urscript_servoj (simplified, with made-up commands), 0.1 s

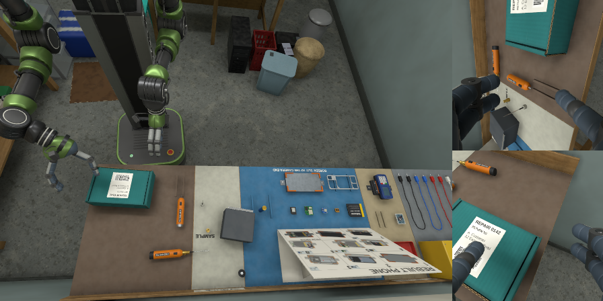R joints 2 -8 105 52 -77 46, 543 -119 176, 70 20 -68, 35 -94 8, 95, tips 0 -57 146, 12 56 147, -12 55 147. L joints -13 -18 119 -1 -93 3, 453 143 164, 74 -12 -67, -66 12 -75, 60, tips 0 39 146, 12 -38 147, -12 -38 147. Torso joints 785. Base. Camera 819 251 958, -38 17 -91, 15 98 12
right: servoj([0.0281, -0.1392, 1.8305, 0.9030, -1.3450, 0.7973])
right: rq_move(62)
right: set_thumb([0.000, -0.057, 0.146])
right: set_index([0.012, 0.056, 0.147])
right: set_middle([-0.012, 0.055, 0.147])
left: servoj([-0.2290, -0.3206, 2.0789, -0.0139, -1.6145, 0.0579])
left: rq_move(134)
left: set_thumb([0.000, 0.039, 0.146])
left: set_index([0.012, -0.038, 0.147])
left: set_middle([-0.012, -0.038, 0.147])
set_torso([0.785])
set_base([0.000, 0.000, 0.0000])

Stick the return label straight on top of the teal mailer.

halt
